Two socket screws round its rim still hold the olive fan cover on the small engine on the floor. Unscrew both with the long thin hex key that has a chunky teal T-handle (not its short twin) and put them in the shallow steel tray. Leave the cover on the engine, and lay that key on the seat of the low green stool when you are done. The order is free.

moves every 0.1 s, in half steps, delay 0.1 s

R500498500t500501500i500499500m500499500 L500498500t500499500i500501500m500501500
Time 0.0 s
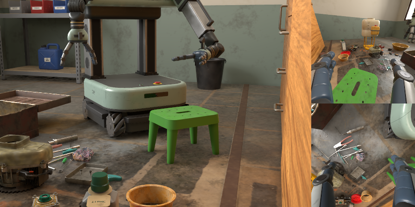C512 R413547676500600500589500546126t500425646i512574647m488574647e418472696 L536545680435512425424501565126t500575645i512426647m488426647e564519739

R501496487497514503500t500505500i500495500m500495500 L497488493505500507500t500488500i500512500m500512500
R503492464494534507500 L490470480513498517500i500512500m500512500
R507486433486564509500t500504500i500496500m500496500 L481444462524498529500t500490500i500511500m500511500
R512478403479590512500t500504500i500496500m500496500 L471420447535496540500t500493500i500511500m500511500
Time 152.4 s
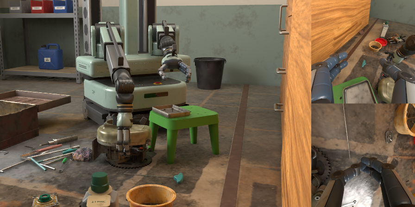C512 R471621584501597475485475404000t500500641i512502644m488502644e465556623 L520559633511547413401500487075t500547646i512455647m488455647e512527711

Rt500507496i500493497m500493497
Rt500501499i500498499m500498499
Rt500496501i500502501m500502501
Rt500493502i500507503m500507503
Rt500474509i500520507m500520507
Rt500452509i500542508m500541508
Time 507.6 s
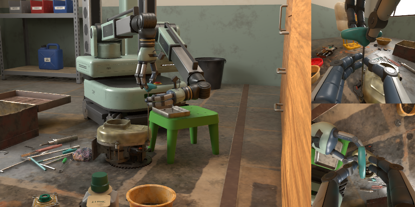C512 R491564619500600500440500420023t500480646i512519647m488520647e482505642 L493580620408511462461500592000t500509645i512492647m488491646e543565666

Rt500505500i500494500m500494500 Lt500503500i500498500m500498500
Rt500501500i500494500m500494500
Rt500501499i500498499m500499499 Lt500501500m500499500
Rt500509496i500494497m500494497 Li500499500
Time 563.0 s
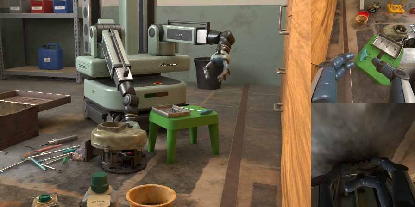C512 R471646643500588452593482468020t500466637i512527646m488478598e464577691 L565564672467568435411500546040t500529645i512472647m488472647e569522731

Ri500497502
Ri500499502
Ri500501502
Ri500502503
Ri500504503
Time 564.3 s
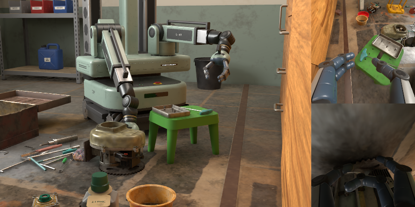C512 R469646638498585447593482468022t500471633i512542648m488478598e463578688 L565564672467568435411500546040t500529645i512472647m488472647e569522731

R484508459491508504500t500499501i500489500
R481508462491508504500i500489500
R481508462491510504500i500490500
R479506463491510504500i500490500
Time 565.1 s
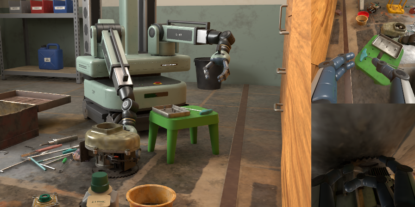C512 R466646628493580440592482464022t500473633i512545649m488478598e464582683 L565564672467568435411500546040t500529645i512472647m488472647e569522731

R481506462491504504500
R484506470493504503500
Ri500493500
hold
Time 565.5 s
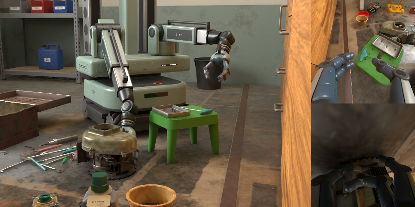C512 R464646624491577437591481463022t500472633i512545650m488478598e463583682 L565564672467568435411500546040t500529645i512472647m488472647e569522731

hold
Ri500493501
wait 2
Ri500501497
Ri500507496
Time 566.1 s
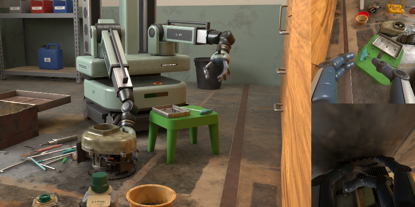C512 R464646624490577437591481463022t500472633i512545650m488478598e464583682 L565564672467568435411500546040t500529645i512472647m488472647e569522731

Ri500508495
R495506491i500506496
Ri500496499
Ri500493501
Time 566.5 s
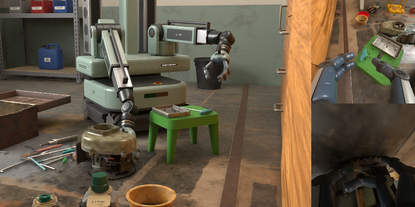C512 R464646624489577437591482462024t500473632i512551645m488478598e464584681 L565564672467568435411500546040t500529645i512472647m488472647e569522731

Ri500492502
hold
Ri500494502
Ri500492502
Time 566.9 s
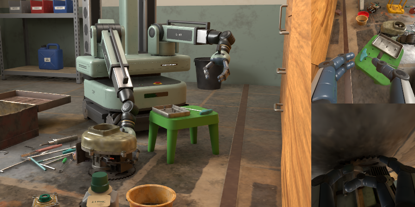C512 R464646624489577437591482462022t500473632i512546646m488478598e464584681 L565564672467568435411500546040t500529645i512472647m488472647e569522731

Ri500489502
Ri500487501
Ri500486500
Rt500498502i500485499
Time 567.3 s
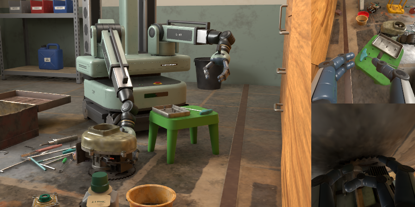C512 R464646624490577437591481463022t500472633i512544648m488478598e463583681 L565564672467568435411500546040t500529645i512472647m488472647e569522731

Ri500485498
R490508491i500486498
R485508484i500487498
R480508476499498503500i500488498
R475508469i500487498
R472508466497500503500
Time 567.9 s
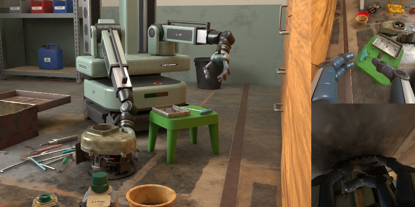C512 R463645622492576436591480464022t500472633i512545645m488478598e462584680 L565564672467568435411500546040t500529645i512472647m488472647e569522731

R470510467i500484500
R469510465498502505500i500486502
R470510467498500505500i500489503
R473512468i500491504
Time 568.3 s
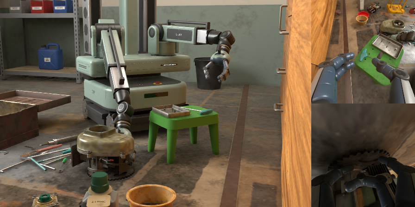C512 R460645618492575435591479465022t500471634i512543645m488478598e460584677 L565564672467568435411500546040t500529645i512472647m488472647e569522731

R474508467498498505500i500498502
R474506467i500505501
R474508467497498503500i500508498
R474508465497498503500i500511497
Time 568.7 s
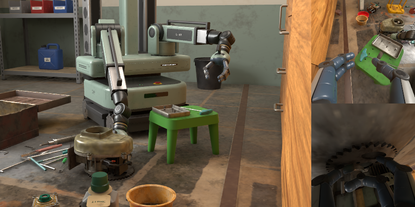C512 R457646614491574434592481465018t500473632i512539647m488478598e458585674 L565564672467568435411500546040t500529645i512472647m488472647e569522731

R473508463497498503500i500513497
R473508463497500503500i500513500
R476506466497500503500i500506502
R480506471i500495504
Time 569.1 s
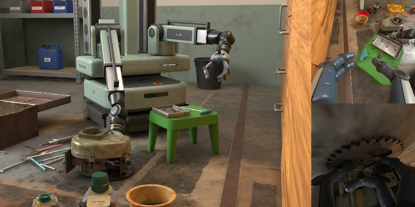C512 R453646610492573432593480468024t500472633i512550643m488478598e454586672 L565564672467568435411500546040t500529645i512472647m488472647e569522731

R485506478t500498501i500492505
Ri500492505
Ri500491505
Ri500489504
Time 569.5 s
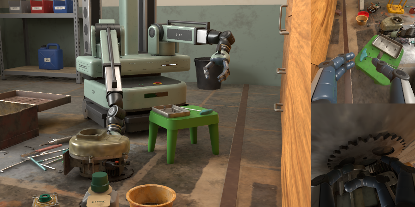C512 R452645609493572431593479469025t500471634i512550647m488478598e452586670 L565564672467568435411500546040t500529645i512472647m488472647e569522731

Ri500489503
R493510488
hold
R493508492
R497502499
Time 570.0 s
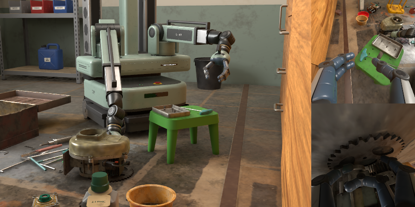C512 R452645609494572431593479470025t500471634i512549648m488478598e452586670 L565564672467568435411500546040t500529645i512472647m488472647e569522731

R504494511504508505500
R513486523508512503500
R527480530513518501500i500492501
R536478531518524497500i500494501
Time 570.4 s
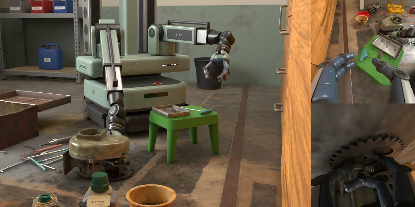C512 R453644611490574433592481466022t500471634i512541650m488478598e456584672 L565564672467568435411500546040t500529645i512472647m488472647e569522731

R542480527522528496500
R543484522526530494500i500498501
R543490518526530494500
R542492516526530494500
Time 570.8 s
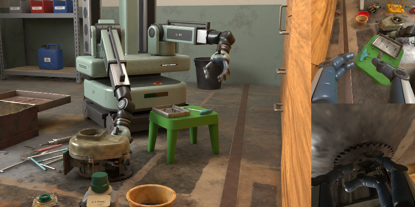C512 R459642615483580443586483452020t500470634i512537651m488478598e463579670 L565564672467568435411500546040t500529645i512472647m488472647e569522731

R542492514526530494500
R542494514526530494500
R534494511521524494500
R524496508516518496500
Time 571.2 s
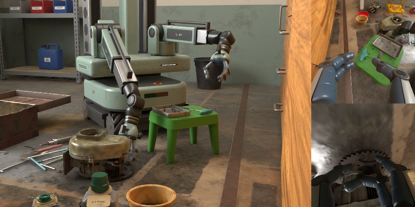C512 R465641618478588458576489436020t500470634i512537651m488478598e471575664 L565564672467568435411500546040t500529645i512472647m488472647e569522731

R514496503
hold
hold
hold
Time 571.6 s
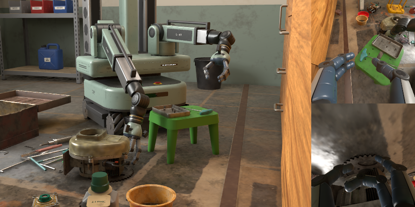C512 R468640619476591466570492429020t500470634i512537651m488478598e475573660 L565564672467568435411500546040t500529645i512472647m488472647e569522731

Rt500490505i500508498
Rt500485508i500517498
Rt500485508i500517498
Rt500485506i500517497
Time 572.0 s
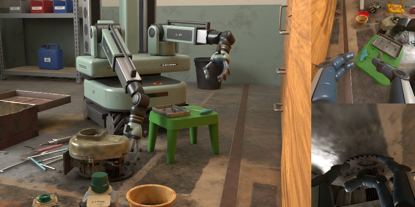C512 R469640619476591466570492429036t500459641i512547650m488478598e475573660 L565564672467568435411500546040t500529645i512472647m488472647e569522731

Rt500484504i500511497
Rt500483502
Rt500486501
Rt500491500
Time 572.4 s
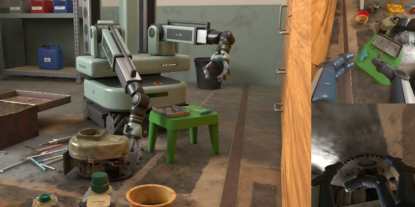C512 R469640619476591466570492429063t500439646i512560647m488478598e475573660 L565564672467568435411500546040t500529645i512472647m488472647e569522731

Rt500495500
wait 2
R499500498500502500500t500499500
R500502496501504502500
R501506491499506503500
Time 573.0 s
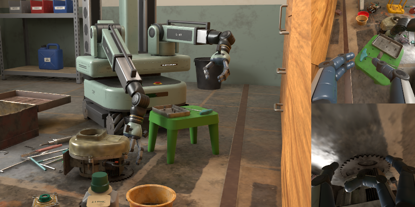C512 R468640619476591467570492429070t500432646i512561647m488478598e475573660 L565564672467568435411500546040t500529645i512472647m488472647e569522731

R504510488500508504500
R504514488500508504500
R505516490500508504500
R502518493500506504500
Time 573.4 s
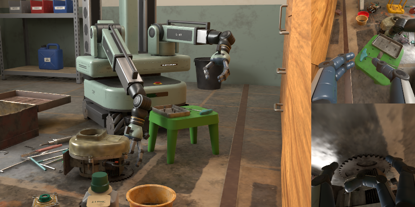C512 R469642617473591467567494426071t500431646i512561647m488478598e477575658 L565564672467568435411500546040t500529645i512472647m488472647e569522731

R502518495
R501514497
R501510497
R497510497t500502500
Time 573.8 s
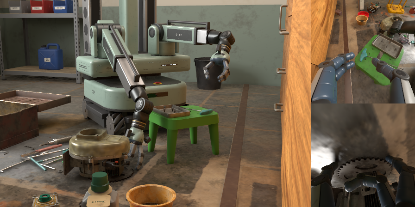C512 R469645616470590468566495425072t500431645i512561647m488478598e479578656 L565564672467568435411500546040t500529645i512472647m488472647e569522731

R493510494t500500499
R488512490t500498498
R484512487
R479510484498502501500t500501499
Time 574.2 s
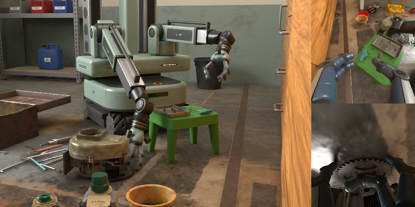C512 R469645615470590468566495425075t500428643i512561646m488478598e478579655 L565564672467568435411500546040t500529645i512472647m488472647e569522731

R478510481497502503500t500505501i500499502
R472510478495500504500t500510503i500497502
R472510477494500507500t500515505i500493503
R467510476492500507500t500519506i500490503
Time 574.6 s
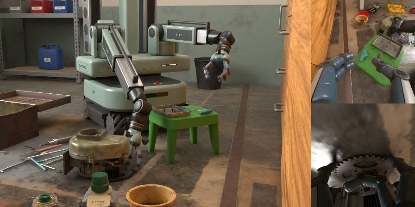C512 R466645613469589468565495424077t500427642i512564646m488478598e477579654 L565564672467568435411500546040t500529645i512472647m488472647e569522731

R464510473490500508500t500509504i500494501
R458510469488500509500t500513504i500490501
R461516470490500508500i500487502
R461516470490500508500t500514504i500484503
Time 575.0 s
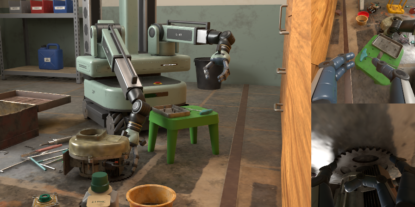C512 R463645610466587464565495425079t500428643i512570644m488478598e476580653 L565564672467568435411500546040t500529645i512472647m488472647e569522731

R458516469490500506500t500516505
R458516469490498506500t500519506
R459516471490498506500t500522507
R461516472490498508500
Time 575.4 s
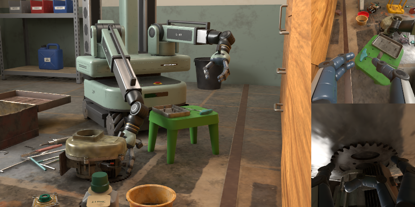C512 R457644606461583460565494424083t500424643i512570644m488478598e473582651 L565564672466568435411500546040t500529645i512472647m488472647e569522731

R463516471492498507500
R468516474492498507500t500508502
R475514475t500507502i500489502m500501500
R480514482
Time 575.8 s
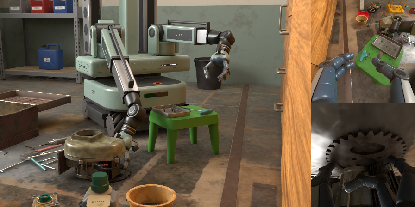C512 R453645603457580457565495424082t500422642i512565645m488478597e472584650 L565564672467568435411500546040t500529645i512472647m488472647e569522731

Rt500513505i500488502m500502501
Rt500517507i500488502
Rt500521508i500487502m500502502
hold
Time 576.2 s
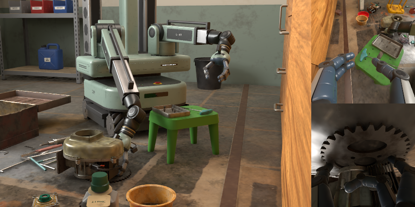C512 R452645602456579457565495424084t500421642i512565645m488478597e472585649 L565564672467568435411500546040t500529645i512472647m488472647e569522731

hold
R493508494
R497502497
R507492506
R518484514498498494500t500508502m500499500
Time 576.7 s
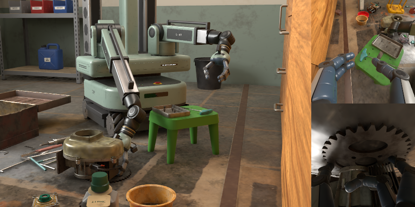C512 R452645603455579458565496424082t500423643i512566645m488479597e473585649 L565564672467568435411500546040t500529645i512472647m488472647e569522731

R530478523503500492500t500505501
R537476531509502490500t500502500m500498499 L500498500
R538480537515502490500t500504501m500499500
R536482538518504491500t500504501i500497500
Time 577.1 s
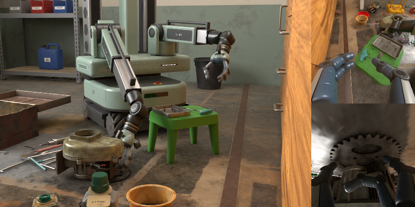C512 R457642607458581460565496424070t500428645i512553647m488478597e474581651 L565564672467568435411500546040t500529645i512472647m488472647e569522731

R527488526m500501500
R516494515509502496500
hold
hold
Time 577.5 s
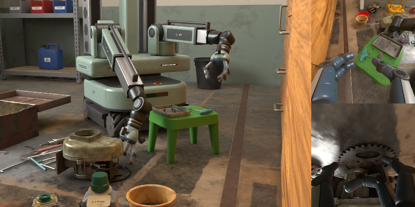C512 R461640611460586467564500423066t500432646i512551647m488478597e477577652 L565564672467568435411500546040t500529645i512472647m488472647e569522731

hold
R500498500i500496500
Rt500505501i500479500
Rt500516504
Ri500484499
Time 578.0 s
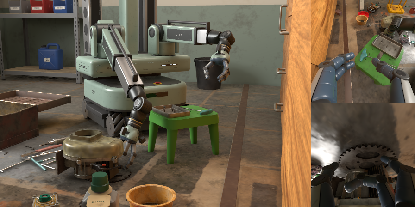C512 R461640611460586467564500423062t500433646i512545647m488479597e477577652 L565564672467568435411500546040t500529645i512472647m488472647e569522731

Rt500512502
Rt500507500i500497500
Rt500505500
Rt500505499
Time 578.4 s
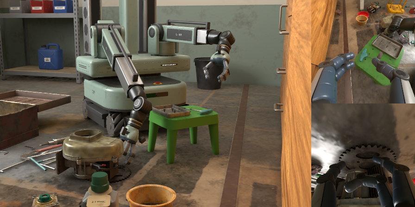C512 R461640611460586467564500423036t500451649i512530647m488479597e477577652 L565564672467568435411500546040t500529645i512472647m488472647e569522731

Rt500505499
Rt500504499
Rt500504499
Rt500504499
Rt500504499
Rt500504499
R501498502t500504499
R504498505502502499500t500504499
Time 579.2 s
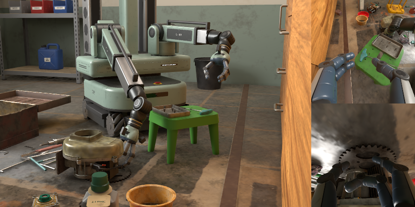C512 R461640611460586467564500423027t500460647i512529647m488479597e477577652 L565564672467568435411500546040t500529645i512472647m488472647e569522731

R511498511506502498500t500504499
R515496518511504496500t500504498
R519496523513506495500t500504498
R523494526515508494500t500504498
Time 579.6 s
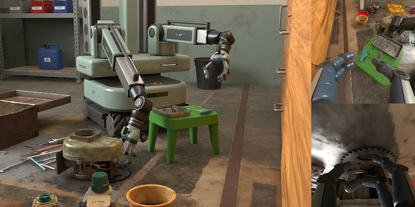C512 R463640614461588472562502422021t500466645i512529647m488479597e479575652 L565564672467568435411500546040t500529645i512472647m488472647e569522731

R525496527515508494500t500504498
R525498527515506494500t500504498
R521506522513506495500t500504498
R515516518509504496500t500505497
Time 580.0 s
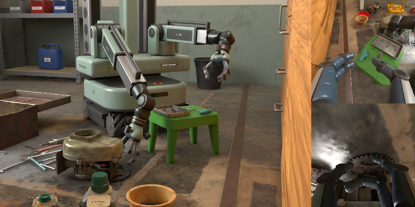C512 R467640618463591481559507420016t500471642i512529647m488479597e481574651 L565564672467568435411500546040t500529645i512472647m488472647e569522731

R510522509
R505522507504502499500
R501516502
R497512497
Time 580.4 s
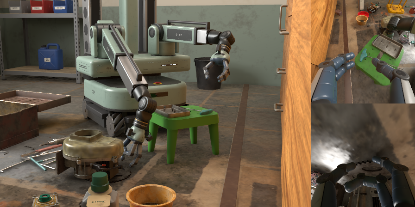C512 R468643620464592483558508419012t500475640i512529647m488479597e482576651 L565564672467568435411500546040t500529645i512472647m488472647e569522731

R492510495
R487510494i500502500
R482508492501500502500i500504501
R480508493i500506503
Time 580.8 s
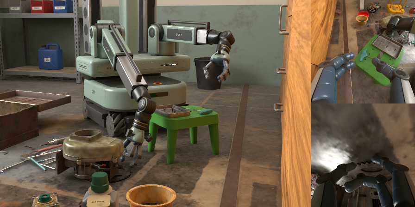C512 R468644619465592483558508419011t500475640i512528645m488479597e481577650 L565564672467568435411500546040t500529645i512472647m488472647e569522731

R477508492i500505503 L500498500
R474508488i500504503
R468508484i500504503
R463508482500502504500i500503503
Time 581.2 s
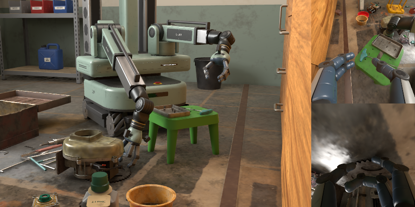C512 R466644618466592483559507420011t500475640i512527645m488479597e479577649 L565564672467568435411500546040t500529645i512472647m488472647e569522731

R455508479
R455508477498504507500
R459508477 L500500500
R458508475i500504503
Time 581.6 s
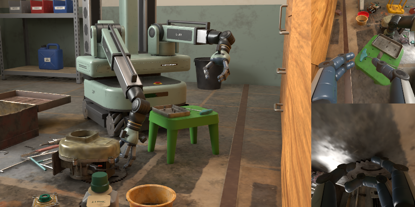C512 R462644615465592483559507420010t500475640i512527645m488479597e476577647 L565564672467568435411500546040t500529645i512472647m488472647e569522731

R458508475i500505503
R458508473498502507500i500507503
R460508475i500508503 L500498500
R460508473i500510503
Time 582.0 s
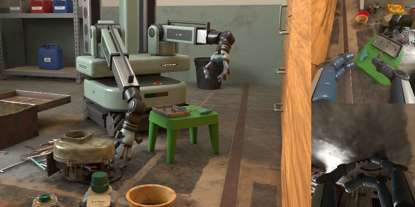C512 R458644612465592482560508420010t500475640i512526645m488479597e473577645 L565564672467568435411500546040t500529645i512472647m488472647e569522731

R460508473498504507500i500511503
R459508471i500512503
R464508473i500512503
R470508477
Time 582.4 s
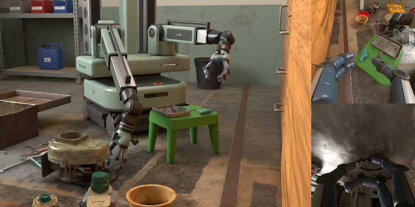C512 R453644608464591482560508420011t500475640i512528645m488479597e469577641 L565564672467568435411500546040t500529645i512472647m488472647e569522731

R475508484498504505500i500510503
Ri500509503
Ri500507503
Ri500505503
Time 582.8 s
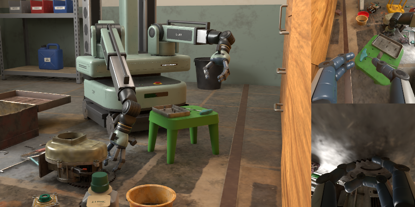C512 R452644607464591481560508420011t500475640i512528645m488479597e469578640 L565564672467568435411500546040t500529645i512472647m488472647e569522731

Ri500504503
Ri500502503
R484508493i500501503
R485508489i500500503
R483508483i500499503
R480508476498504505500
R473508470495504504500i500503503
